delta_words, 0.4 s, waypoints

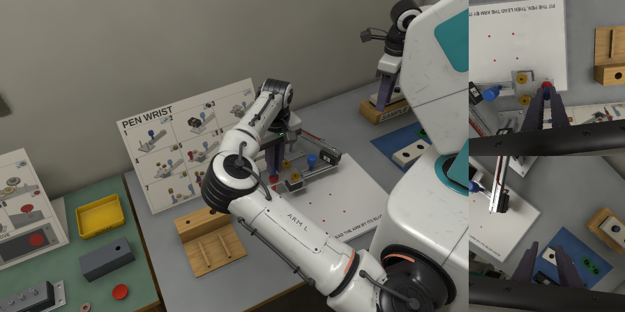R 380 671 838, 0 100 0, 58 0 81, 36. L 51 749 674, -2 100 2, -89 -1 -46, 12. Base. Camera 888, -6 71 70, 100 8 0

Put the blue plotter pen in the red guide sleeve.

R right 0 L down 2 tipaway 0 open 16 B499500500
